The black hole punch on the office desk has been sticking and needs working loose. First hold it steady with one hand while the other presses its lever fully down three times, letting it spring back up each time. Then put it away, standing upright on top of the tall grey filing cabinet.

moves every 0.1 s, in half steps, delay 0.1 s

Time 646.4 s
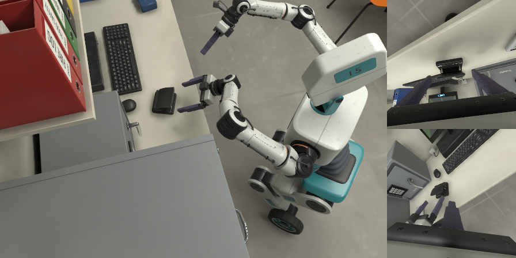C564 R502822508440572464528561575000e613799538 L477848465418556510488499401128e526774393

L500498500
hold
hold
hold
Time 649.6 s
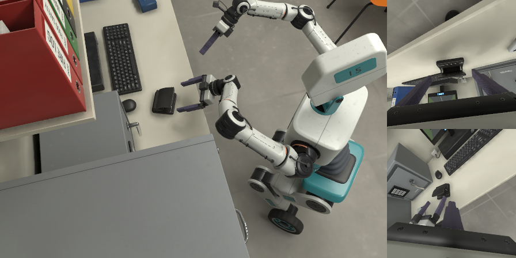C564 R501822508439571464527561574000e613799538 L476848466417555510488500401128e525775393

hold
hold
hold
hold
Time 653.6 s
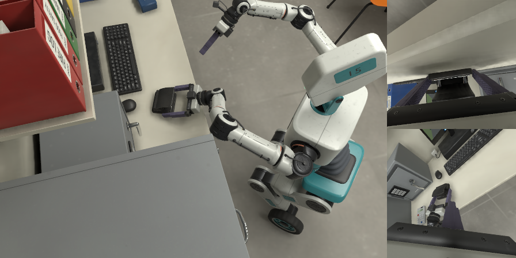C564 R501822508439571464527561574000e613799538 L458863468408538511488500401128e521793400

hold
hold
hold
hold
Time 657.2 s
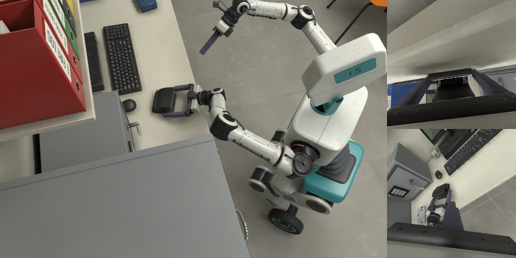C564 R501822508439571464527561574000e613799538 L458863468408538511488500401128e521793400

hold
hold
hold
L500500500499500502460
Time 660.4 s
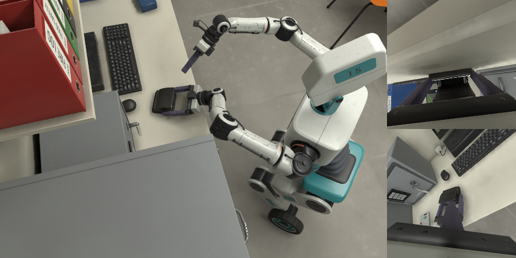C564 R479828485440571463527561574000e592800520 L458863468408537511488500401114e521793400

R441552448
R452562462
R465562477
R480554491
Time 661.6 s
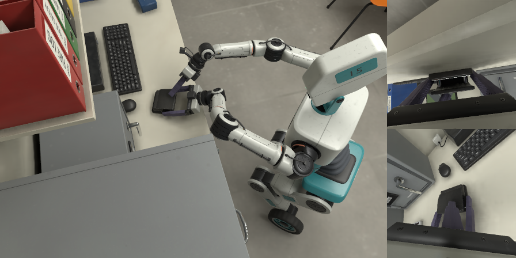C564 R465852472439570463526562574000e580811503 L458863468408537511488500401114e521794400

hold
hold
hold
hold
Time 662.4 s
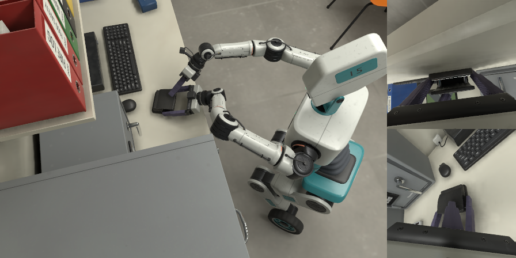C564 R465852472439569462526563574000e580812503 L458863468408537511488500401114e521794400

hold
hold
hold
hold
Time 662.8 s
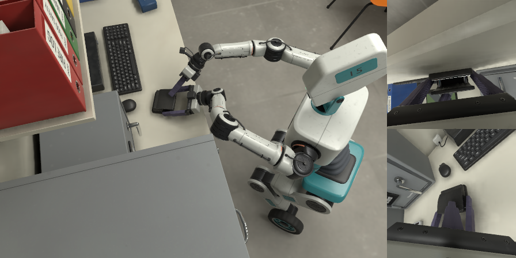C564 R465852472439569462526563574000e580812503 L458863468408537511488500401114e521794400

hold
hold
hold
hold
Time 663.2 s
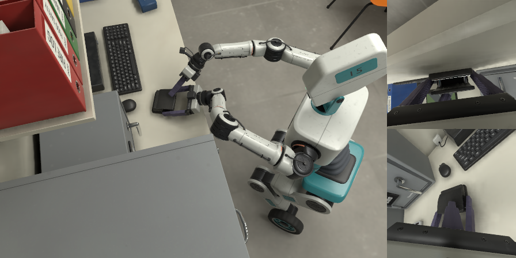C564 R465852472439569462526563574000e580812503 L458863468408537511488500401114e521794400

R494528504
R494506504
R494478504
R495460502
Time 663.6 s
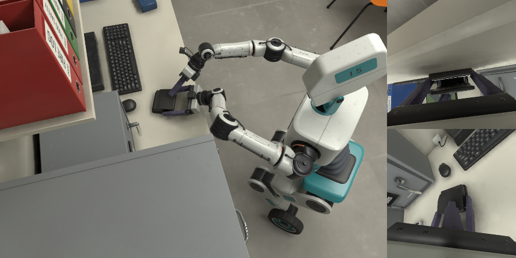C564 R465851472439570463526562574000e580811503 L458863468408537511488500401114e521794400

R501462503
R504474502
R500492500
R500526500
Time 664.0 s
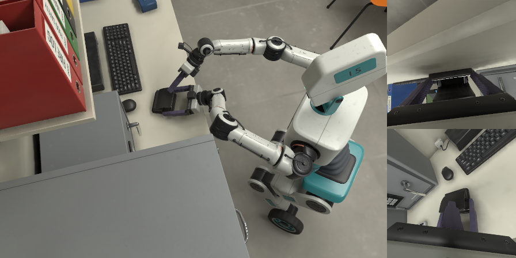C564 R464844472439571464527561574000e580806501 L458863468408538511488500401114e521793400

R500554500
R499560502
R499560502
R495546502
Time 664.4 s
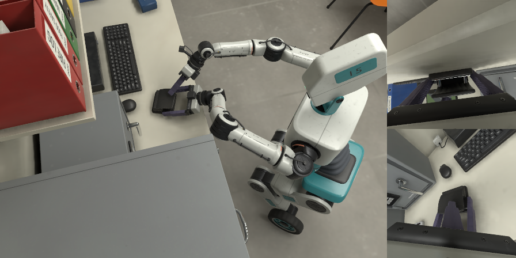C564 R465850472439570463526562574000e580810503 L458863468408537511488500401114e521793400

R494530504
R494506504
R494478504
R494460504
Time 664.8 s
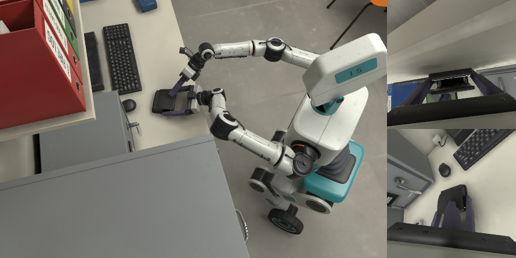C564 R465851472439570463526562574000e580811503 L458863468408537511488500401114e521793400

R499462502
R502474501
R500492500
R500526500
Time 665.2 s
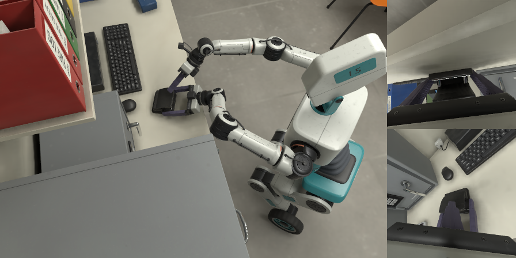C564 R464844472439571464527561574000e580806501 L458863468408537511488500401114e521793400

R500552500
R500560500
R499560502
R495546502
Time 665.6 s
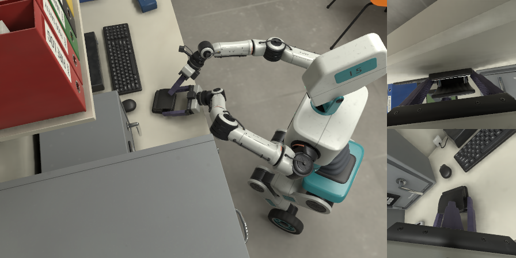C564 R465850472439570463527562574000e580810503 L458863468408537511488500401114e521793400

R494530504
R499500506
R506464512e505466509
R518432518e510452520
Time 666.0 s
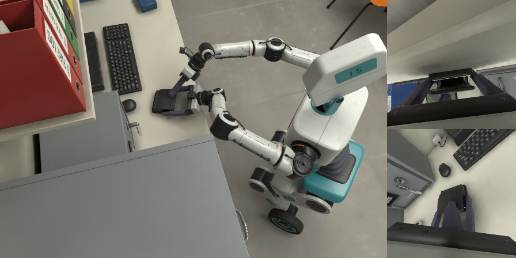C564 R465851472439570463526562574000e581811504 L458863468408537511488500401114e521793400

R529416523
R537416533
R547428545 L500496500
R558450559 L502478501
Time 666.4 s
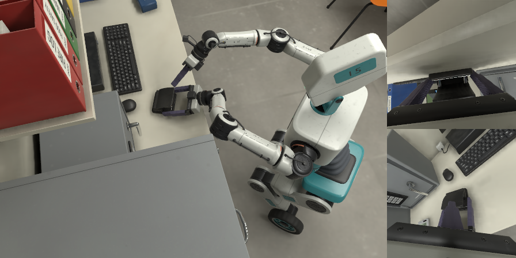C564 R470835477439571464527561574000e585801510 L458863468408538511488500401114e521793400

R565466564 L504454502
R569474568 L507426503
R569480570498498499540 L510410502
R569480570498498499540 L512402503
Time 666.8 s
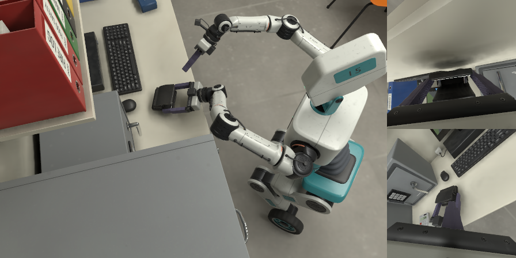C564 R484826490439571464527561574000e597798525 L459855468408538511488500401114e521788398

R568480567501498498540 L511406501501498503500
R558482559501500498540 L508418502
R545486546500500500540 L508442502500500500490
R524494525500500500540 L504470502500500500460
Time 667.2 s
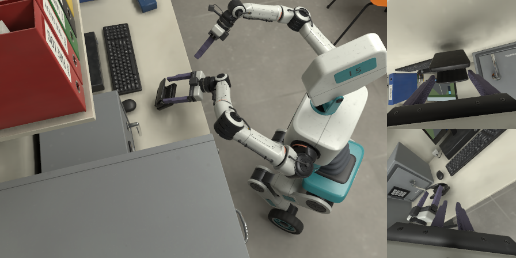C564 R498822505439570464527561574039e610799536 L461835469408537511489500401104e524777394

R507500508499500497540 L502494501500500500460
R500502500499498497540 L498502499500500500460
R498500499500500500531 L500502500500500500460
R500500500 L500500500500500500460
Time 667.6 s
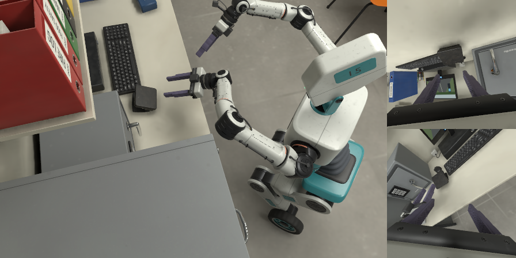C564 R501821508440571463527561574118e612799537 L462831469408537511488500401064e525775393

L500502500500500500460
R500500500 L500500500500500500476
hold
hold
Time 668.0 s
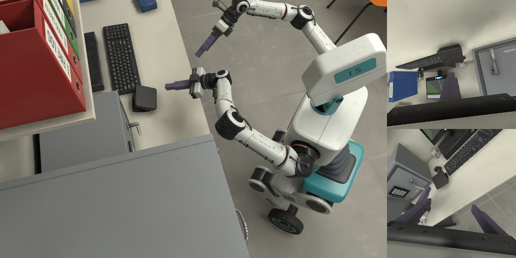C564 R501821508439571464527561574128e613799538 L462831469408537511488500401000e525775393

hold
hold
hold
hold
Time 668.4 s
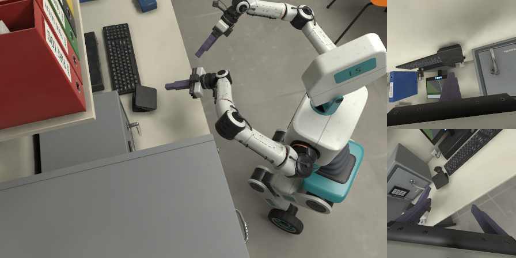C564 R501821508439571464527561574128e613799538 L462831469408537511488500401000e525775393

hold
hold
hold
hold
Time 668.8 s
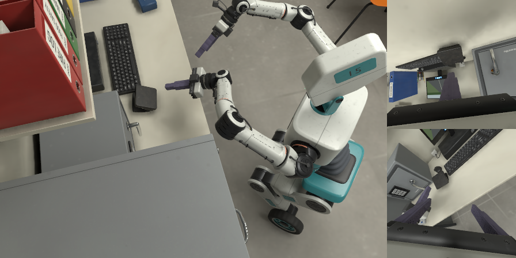C564 R501821508439571464527561574128e613799538 L462831469408537511488500401000e525775393

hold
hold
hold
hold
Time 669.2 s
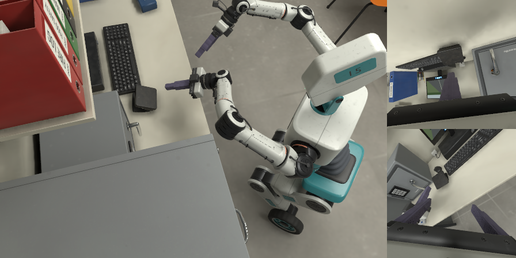C564 R501821508439571464527561574128e613799538 L462831469408537511488500401000e525775393

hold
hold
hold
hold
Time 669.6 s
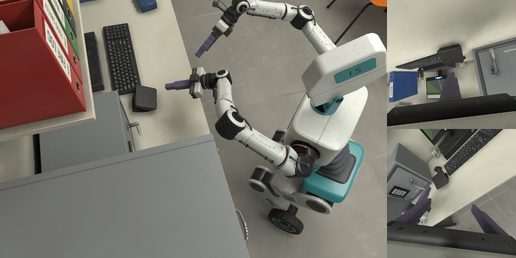C564 R501821508439571464527561574128e613799538 L462831469408537511488500401000e525775393

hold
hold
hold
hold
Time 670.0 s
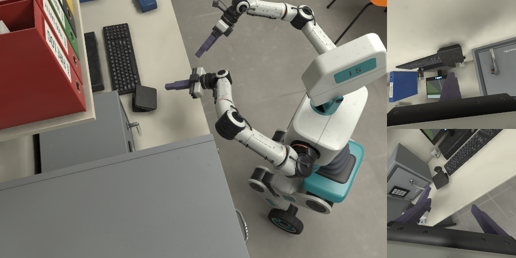C564 R501821508439571464527561574128e613799538 L462831469408537511488500401000e525775393

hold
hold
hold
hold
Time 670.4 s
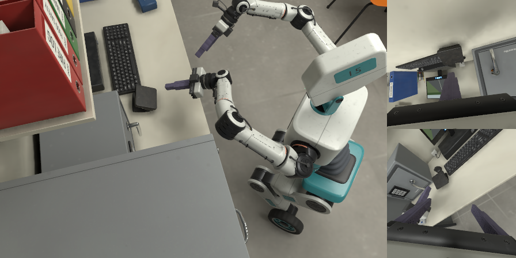C564 R501821508439571464527561574128e613799538 L462831469408537511488500401000e525775393

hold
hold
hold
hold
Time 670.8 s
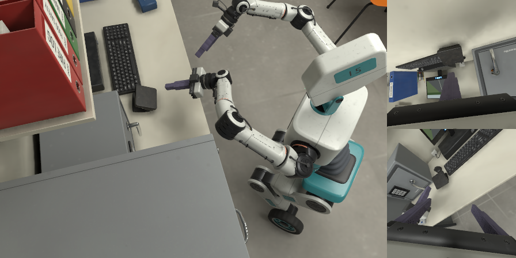C564 R501821508439571464527561574128e613799538 L462831469408537511488500401000e525775393

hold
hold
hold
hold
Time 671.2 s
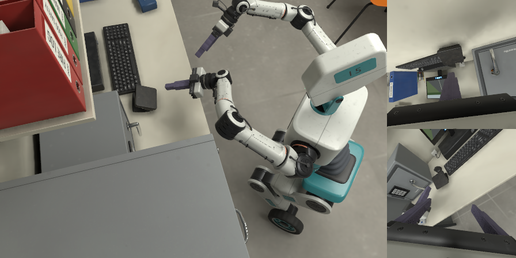C564 R501821508439571464527561574128e613799538 L462831469408537511488500401000e525775393

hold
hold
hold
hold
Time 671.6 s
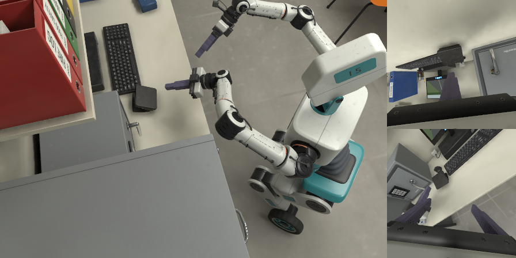C564 R501821508439571464527561574128e613799538 L462831469408537511488500401000e525775393

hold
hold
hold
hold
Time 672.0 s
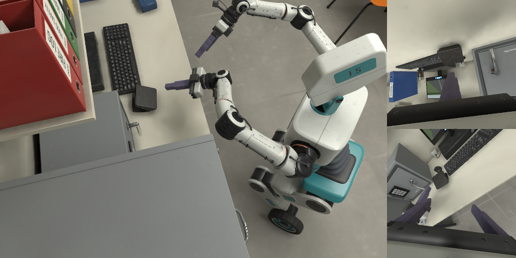C564 R501821508439571464527561574128e613799538 L462831469408537511488500401000e525775393

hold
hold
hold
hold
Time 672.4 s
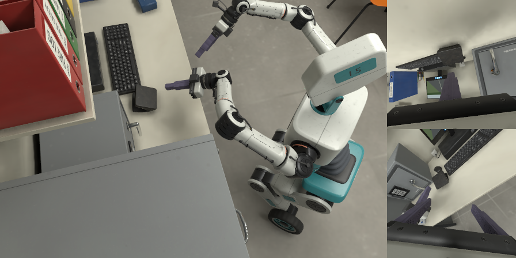C564 R501821508439571464527561574128e613799538 L462831469408537511488500401000e525775393

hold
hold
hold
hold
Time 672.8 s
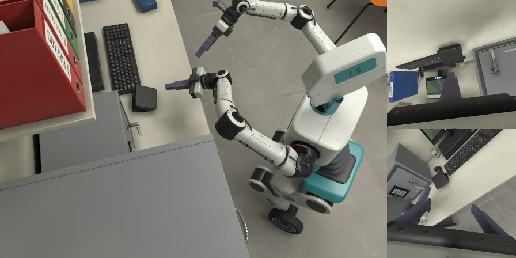C564 R501821508439571464527561574128e613799538 L462831469408537511488500401000e525775393

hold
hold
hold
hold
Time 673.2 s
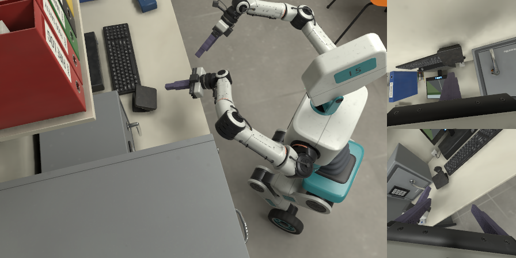C564 R501821508439571464527561574128e613799538 L462831469408537511488500401000e525775393

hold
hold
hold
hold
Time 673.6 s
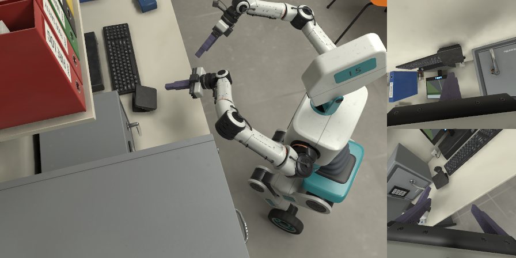C564 R501821508439571464527561574128e613799538 L462831469408537511488500401000e525775393

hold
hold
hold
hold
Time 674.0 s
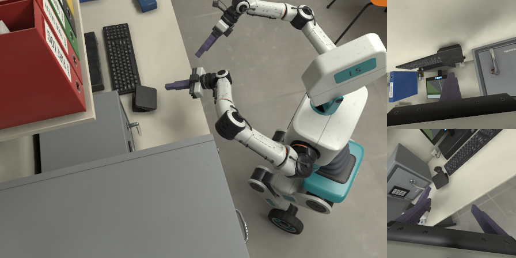C564 R501821508439571464527561574128e613799538 L462831469408537511488500401000e525775393

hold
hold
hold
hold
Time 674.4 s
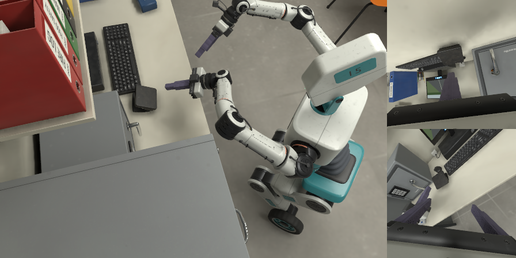C564 R501821508439571464527561574128e613799538 L462831469408537511488500401000e525775393

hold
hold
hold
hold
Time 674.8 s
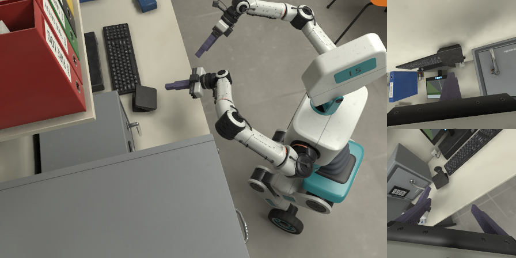C564 R501821508439571464527561574128e613799538 L462831469408537511488500401000e525775393

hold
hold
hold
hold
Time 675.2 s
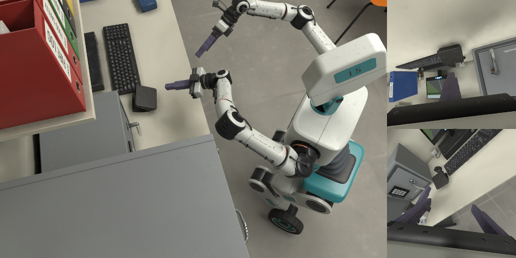C564 R501821508439571464527561574128e613799538 L462831469408537511488500401000e525775393

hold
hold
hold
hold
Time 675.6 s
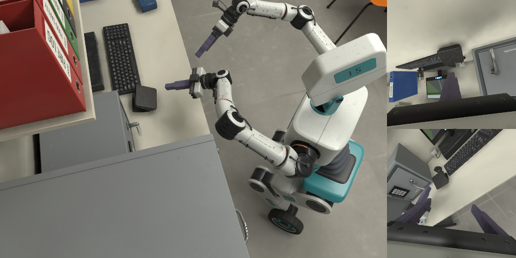C564 R501821508439571464527561574128e613799538 L462831469408537511488500401000e525775393

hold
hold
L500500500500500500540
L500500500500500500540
